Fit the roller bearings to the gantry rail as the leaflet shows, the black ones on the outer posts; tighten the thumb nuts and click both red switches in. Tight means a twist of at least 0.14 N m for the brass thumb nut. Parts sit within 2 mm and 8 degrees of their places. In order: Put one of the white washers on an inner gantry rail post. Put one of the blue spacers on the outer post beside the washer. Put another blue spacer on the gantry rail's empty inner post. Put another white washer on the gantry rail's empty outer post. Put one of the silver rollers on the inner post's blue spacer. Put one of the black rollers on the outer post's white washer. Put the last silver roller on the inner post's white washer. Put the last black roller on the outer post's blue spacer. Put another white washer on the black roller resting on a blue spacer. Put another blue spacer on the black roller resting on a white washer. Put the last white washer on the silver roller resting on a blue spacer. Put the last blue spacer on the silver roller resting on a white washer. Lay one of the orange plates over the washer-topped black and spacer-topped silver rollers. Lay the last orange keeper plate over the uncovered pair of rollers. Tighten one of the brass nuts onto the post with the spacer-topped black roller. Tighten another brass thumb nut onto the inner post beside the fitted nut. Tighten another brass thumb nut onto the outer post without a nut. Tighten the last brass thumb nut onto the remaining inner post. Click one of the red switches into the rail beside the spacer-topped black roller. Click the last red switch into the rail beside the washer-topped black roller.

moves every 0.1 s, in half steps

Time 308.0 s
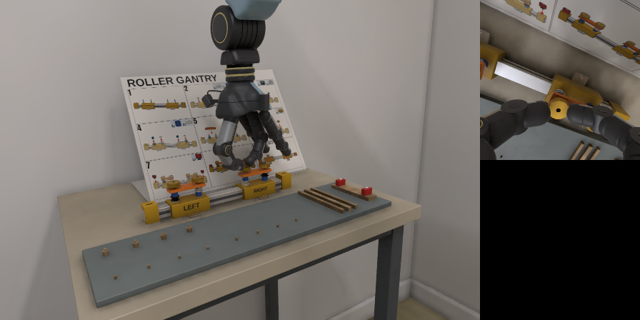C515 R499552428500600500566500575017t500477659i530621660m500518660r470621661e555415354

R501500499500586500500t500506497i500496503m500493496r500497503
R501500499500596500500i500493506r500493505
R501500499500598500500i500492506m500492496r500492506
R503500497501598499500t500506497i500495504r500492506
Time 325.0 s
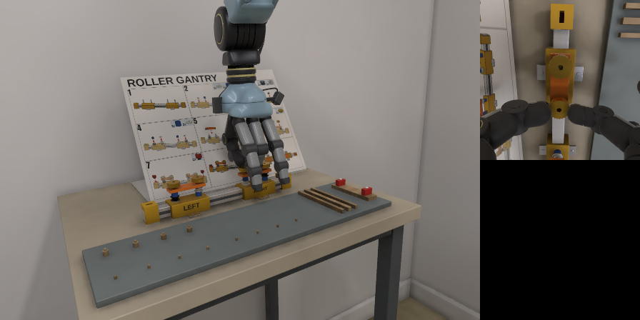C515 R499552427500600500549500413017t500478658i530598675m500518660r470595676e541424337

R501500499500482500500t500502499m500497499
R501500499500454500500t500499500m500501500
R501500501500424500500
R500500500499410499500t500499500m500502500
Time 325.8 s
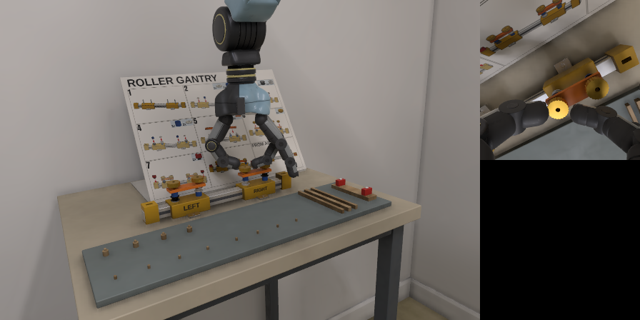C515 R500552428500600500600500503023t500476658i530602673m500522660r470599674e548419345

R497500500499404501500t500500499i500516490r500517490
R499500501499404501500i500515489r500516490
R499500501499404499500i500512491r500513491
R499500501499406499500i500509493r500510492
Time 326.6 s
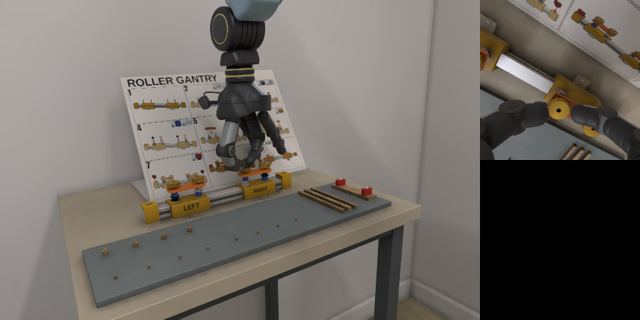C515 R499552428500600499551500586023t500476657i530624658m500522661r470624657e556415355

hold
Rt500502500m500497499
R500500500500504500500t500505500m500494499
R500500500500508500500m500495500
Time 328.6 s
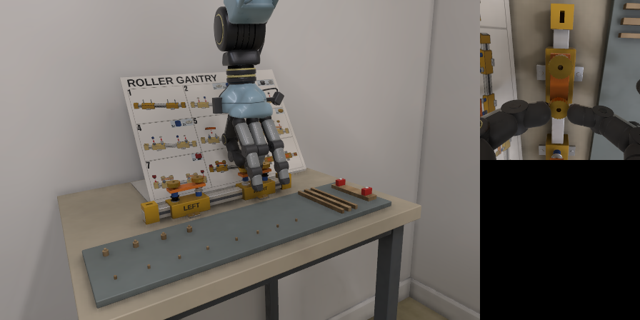C515 R500552427500600500548500412017t500478658i530597676m500518660r470596676e541425337

hold
hold
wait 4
R501496501500494500500t500504498m500494497r500499500
R501496501500484500500t500501499m500498499r500499500
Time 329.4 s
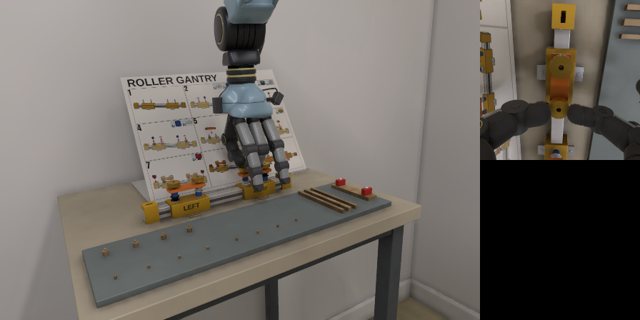C515 R500552427500600500550500413017t500478658i530597676m500518660r470595676e541425337

R501496501500454500500t500499500m500501500r500501500
R501496501500424500500r500501500
R500500500500410500500t500498500m500501500
R500502500500408500500t500497500i500505497m500503500r500505498
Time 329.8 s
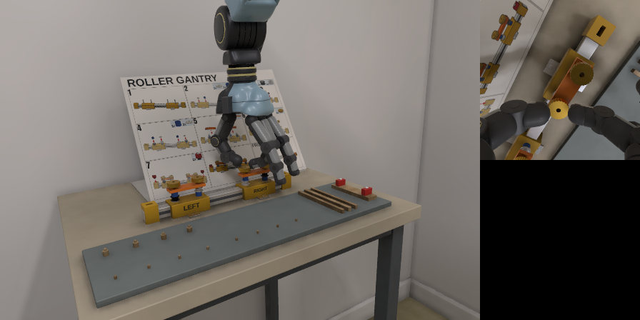C515 R500552428500600500588500453019t500477658i530597676m500519660r470596676e544421341

R499500499500408500500t500498500i500516491r500516491
R500498500499406499500i500517490r500520488
R500500500499404499500t500501500i500515490r500519487
R499500501500404500500i500510492r500513490
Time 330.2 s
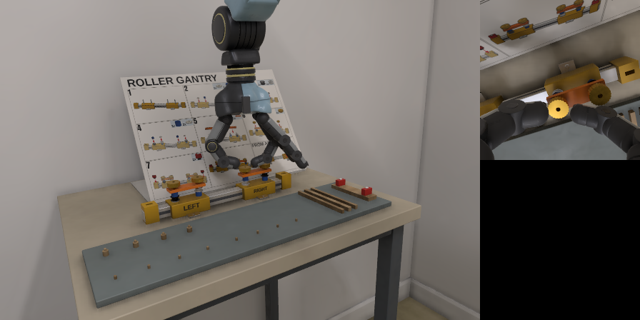C515 R499552428500600500598500521022t500476658i530616665m500521660r470618663e549418346

R499498501499406501500i500509492r500508493
R497498500497406500500i500507494r500505496
R499500501500404500500i500505496
R497500500500418500500r500501499
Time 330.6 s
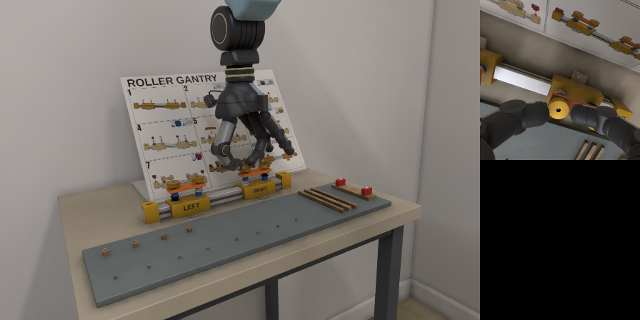C515 R499552428500600500561500579022t500476658i530625657m500521660r470625657e554416353

R499498499500456500500
hold
R500500500499500501500r500504497
hold
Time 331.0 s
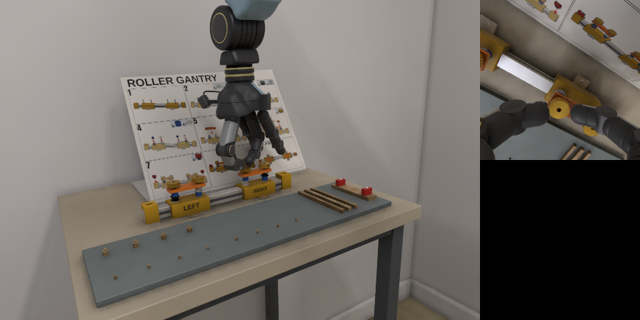C515 R499552428500600500551500586022t500476658i530625657m500521660r470622659e556415354

Rr500503497
R499500499500502500500t500503500m500497500
R499500499500504500500t500505500m500495500
R500500500500506500500m500495500
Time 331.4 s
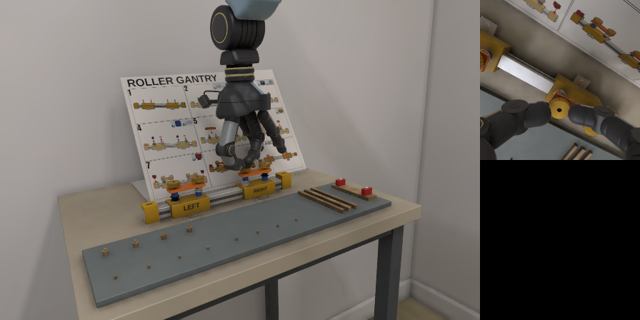C515 R499551428500600500553500585017t500478658i530625657m500519661r470625656e556415354

R501500501500510500500t500499500m500495500
R501502501500516500500t500504497i500499501m500491495r500498502
R501502501500528500500t500511493i500496504m500481488r500493506
R501500499501546499500t500518489i500492507m500473481r500493506
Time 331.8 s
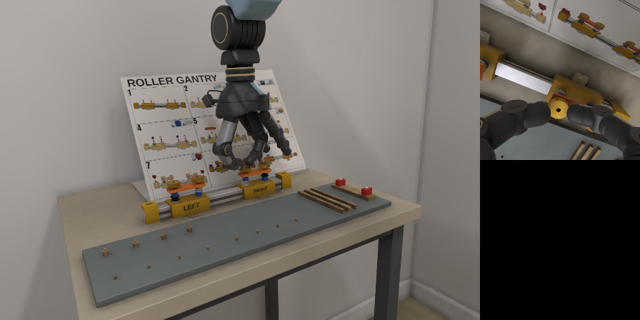C515 R499552428500600499566501575016t500478658i530622659m500518661r470621660e555415353

R501500499501570499500i500491507r500492506
R503500497500588500500t500520489i500492506m500471481r500492506
R503500497500596500500i500492506r500492506
R503500497500596500500i500492505r500492505
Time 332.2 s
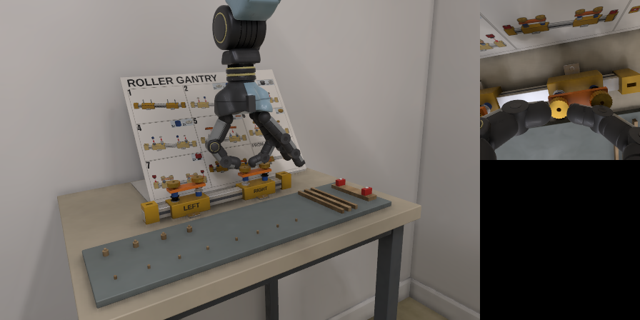C515 R499552428500600499596501529016t500478659i530613667m500518661r470613666e550417348

R503502497501596499500i500492505m500471480r500492505
R503502497501596499500r500492505
R502502496501594499500i500494503r500492505
R502502496500592500500i500494503r500492504
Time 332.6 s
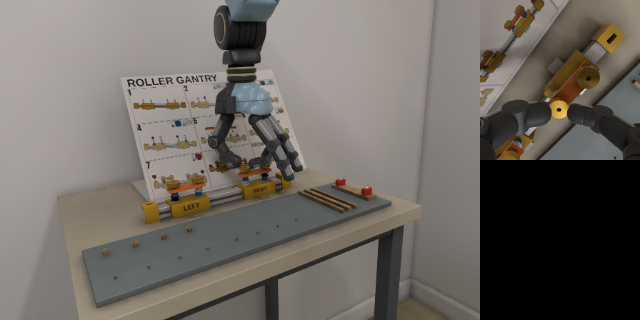C515 R500552428499600500588500452016t500479659i530603673m500518661r470602673e545421342

R500500497500592500500i500494503
R500500497500592500500i500494503r500496502
R499500499501568499500r500497501
R499500499501532499500
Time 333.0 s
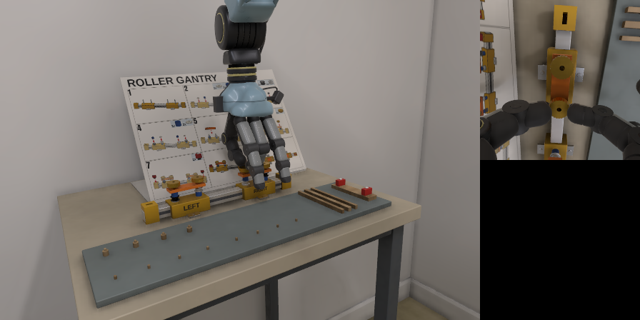C515 R500552428499600500551500414016t500479659i530597675m500518661r470596676e541424337

Ri500497501
hold
Rt500518489i500499500m500472481
R500500500500496500500t500509495i500501500m500485492
R500500500500494500500t500499500m500499500
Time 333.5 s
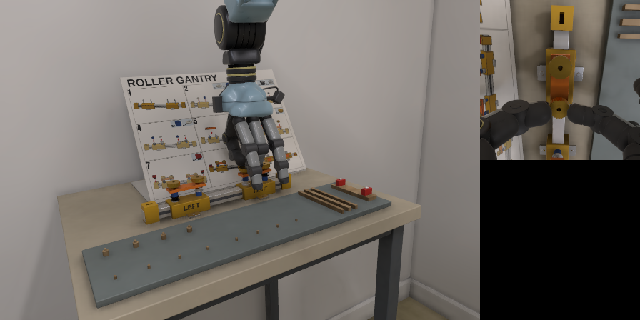C515 R500552428500600500548501413016t500479659i530595676m500518661r470595676e541425336

R500500500500492500500i500501500m500501500
R500500500500488500500t500499500
R500500500499466499500t500499500m500502500
R501500501499436499500t500498500m500502500
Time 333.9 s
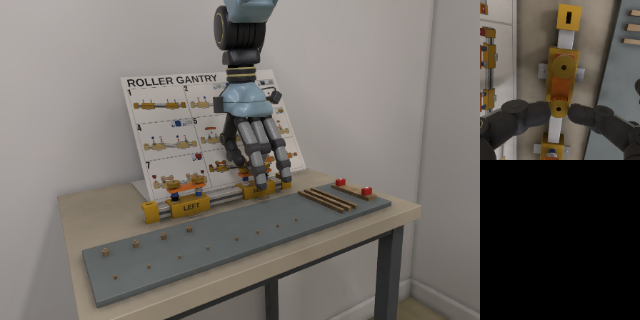C515 R500552427500600500559500420018t500478659i530596676m500519661r470595676e542424337

R501500501500416500500t500496500i500502499m500504500r500502499
R501500501500408500500t500498499i500515492m500503499r500514492
R500500500499406499500i500520487r500520489
R499500501497404500500i500520487m500500499r500520488
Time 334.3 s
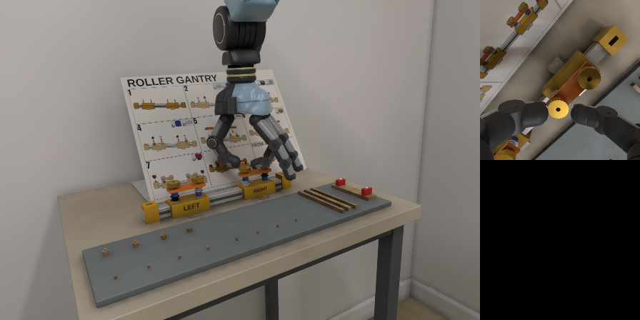C515 R500552428500600500593500464023t500475658i530605672m500522661r470603672e546420343

R499500501499404501500t500501500i500514490r500513491
R499498501500406500500i500509493r500510492
R497498500500406500500i500504496
R497500500500404500500i500503497
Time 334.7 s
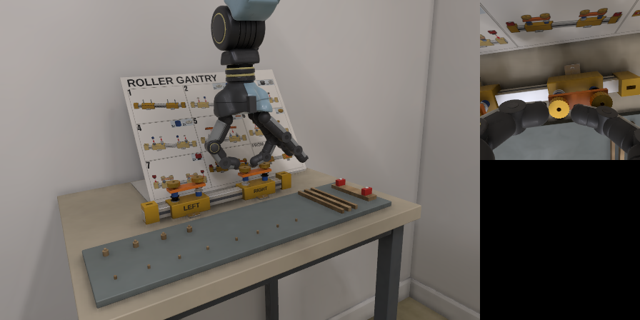C515 R499552428500600500591500542023t500476658i530623659m500522660r470623659e551417349

R499500501499404501500i500502498r500502498
R500498500497412500500
R500498500500446500500i500505496
hold
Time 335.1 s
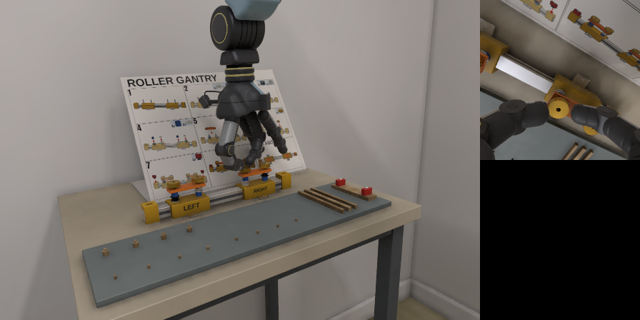C515 R499552428500600500552500585023t500476658i530623659m500522660r470624657e555415354

R500500500500498500500i500502498
R500500500
hold
hold
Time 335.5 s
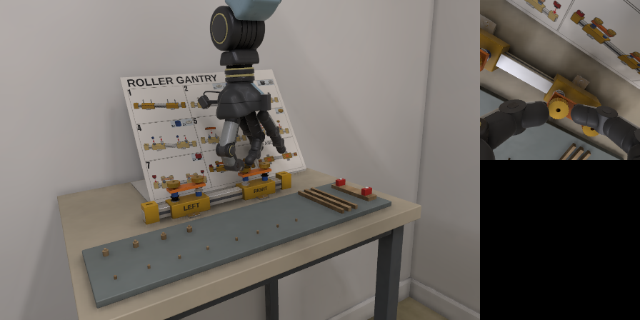C515 R499552428500600500551500586023t500476658i530625657m500522660r470624657e556415354

hold
R500500500500504500500t500504500m500496500
R500500500500506500500t500505500m500495500
R500500500500508500500m500495500
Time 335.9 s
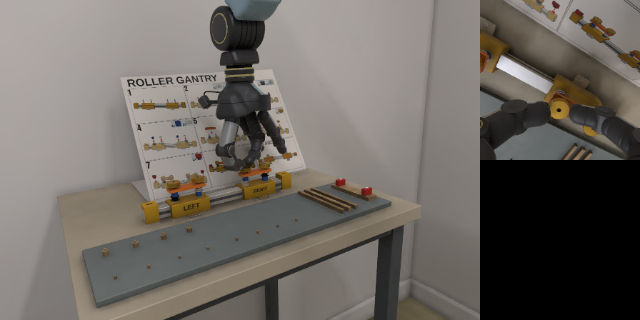C515 R499552428500600500553500585017t500478658i530625657m500519660r470624657e555415354

R501500501500514500500t500499500m500495500
R501500501500524500500t500505496i500497502m500489494r500497503
R501500501500538500500t500512492i500493506m500480487r500493506
R501500499500564500500t500519488i500493506m500473481r500493506
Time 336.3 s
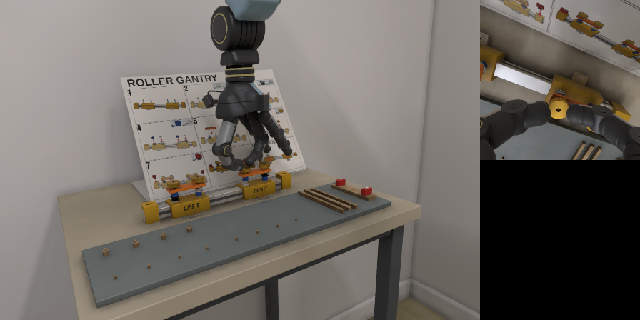C515 R499552428500600500567500574016t500478658i530621660m500517661r470622659e554416353

R501500499500586500500i500492506r500492506
R503498497500596500500t500520489i500492506m500471481r500492506
R503498497501598499500i500492506r500492506
R501500499501598499500t500520488i500492505r500492505
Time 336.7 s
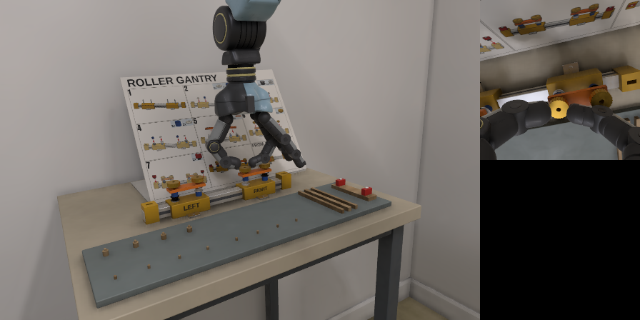C515 R499552428500600499599500516016t500478659i530612667m500518661r470612667e549418347

R501500499503596500500i500492505r500492505
R501500499501594501500i500492505m500471480r500492505
R502500496500594500500i500492505r500492505
R501500499501590499500
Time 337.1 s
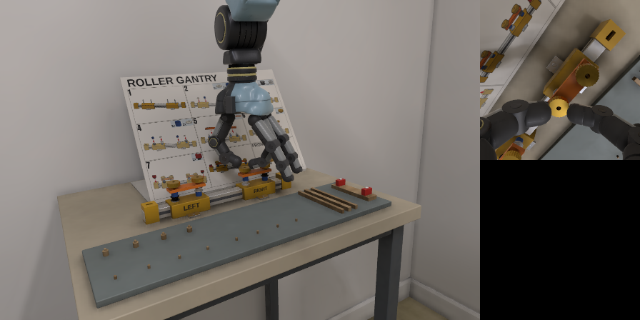C515 R499552427499600500586501450016t500478659i530602673m500518661r470602673e545421340

R501500501501558499500
hold
hold
hold
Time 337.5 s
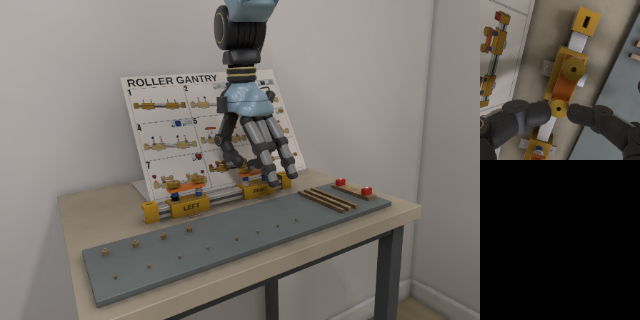C515 R500552427500600500572500430016t500478659i530599675m500518661r470599675e543423338

hold
hold
R500502500
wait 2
Rt500510494m500484491
Rt500500499m500499500
Rt500499500m500501500
Rt500499500
Rt500498500m500502500
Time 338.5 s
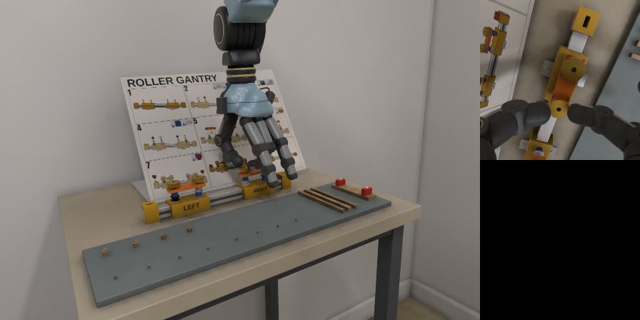C515 R500552427500600500571500430017t500478659i530599675m500518661r470599675e543423338

Ri500505497m500503500r500505497
Rt500497500i500512493m500504500r500512493
Rt500499499i500518489m500503499r500515491
Ri500517488m500501499r500517488
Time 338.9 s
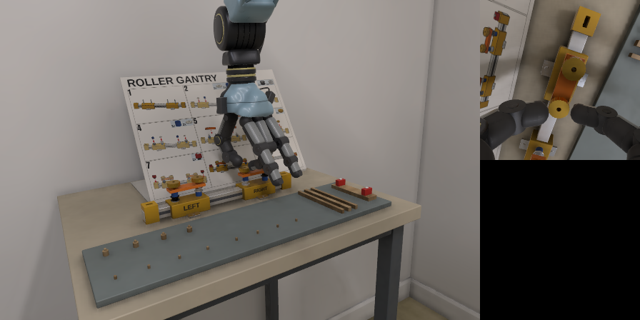C515 R500552427500600500571500430023t500475659i530613667m500522661r470612667e543423338

Rr500513490
R503494500500492500500i500508493r500507494
R503482500499474499500i500505495r500505495
R503474500499454499500
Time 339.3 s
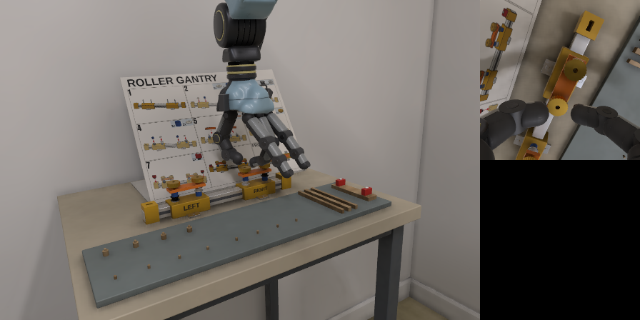C515 R500550427500600500579500439023t500476658i530623658m500522660r470622659e543422339

R506474500500440500500i500502498
R511480500500432500500
R516484499500430500500
R517488501500430500500i500501500r500501500
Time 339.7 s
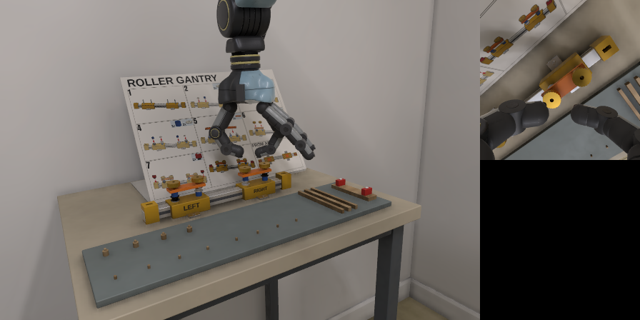C515 R502546428500600501599500485023t500476658i530624657m500522660r470624657e548415341

R521492499499430499500
R521496499499430499500
R523500501497430500500
R524502499499430501500
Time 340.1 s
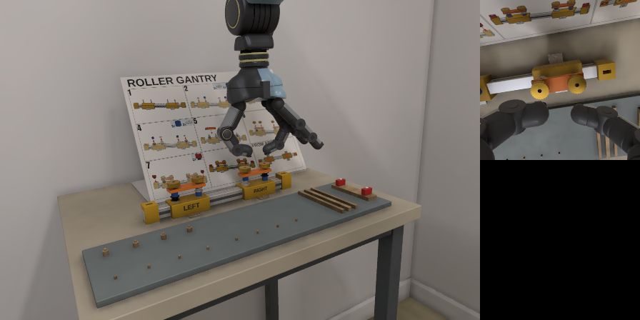C515 R507545427500600500593500536023t500476658i530625657m500522660r470625657e554410346

R524502499500430500500
R521502499500430500500
R521504499499430499500
R523506501499430499500
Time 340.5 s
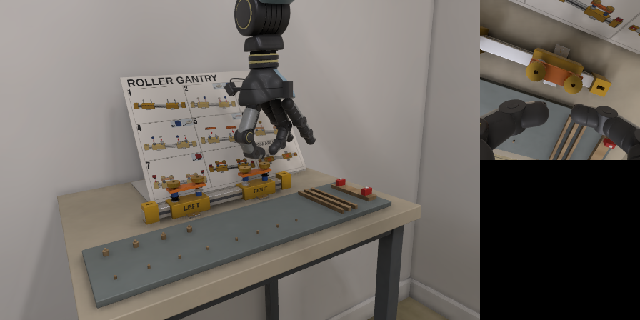C515 R512546427501600500562500578023t500476658i530625657m500522660r470625657e560406351

R524504499500432500500
R523502498499432501500
R524502499499430501500
R524504502499430499500
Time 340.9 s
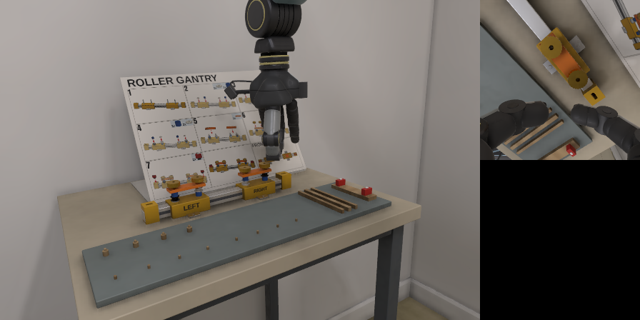C515 R517547427500600500515500599023t500476658i530625657m500522660r470625657e567402357

R523504501500430500500
R523504498500430500500
R524504499500430500500
R523504501499430499500
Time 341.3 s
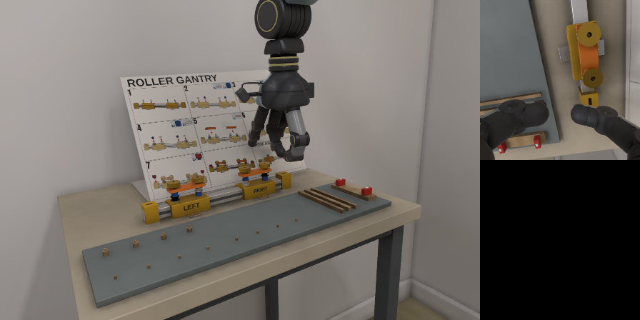C515 R521548427500600501464500593023t500476658i530625657m500522660r470625657e573400362

R521504499497430500500
R521502499499432501500
R523502501500432500500
R524504499500430500500e540496531
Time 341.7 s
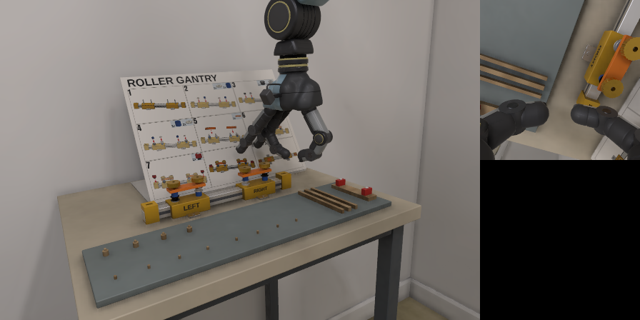C515 R526549427500600500422500563023t500476658i530625657m500522660r470625657e581398368

R524506499499430499500e543498534
R524504502499430501500e542498530
R521504499499430501500e539500527
R523504498500430500500e539500527
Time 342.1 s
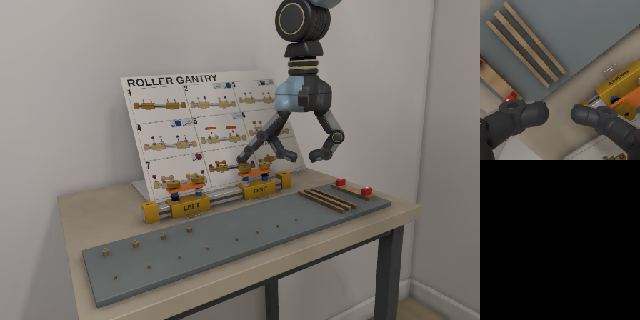C515 R531550427500600500401500515023t500476658i530625657m500522660r470625657e589398374

R523504501500432500500
R523504501500432500500
R523504498499430499500
R523504498500430500500
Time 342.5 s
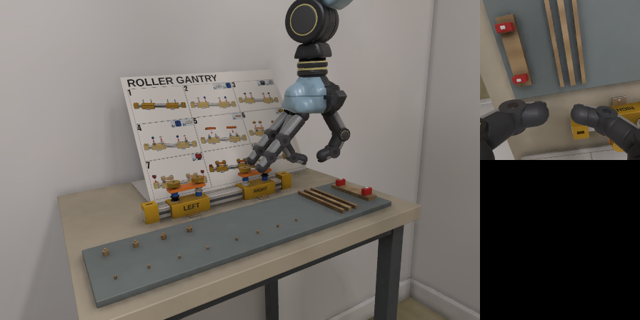C515 R536550427500600500407501464023t500476658i530625657m500522660r470625657e597398379

R523504501499430501500
R523504501499430501500
R523504501500430500500
R521504499500432500500
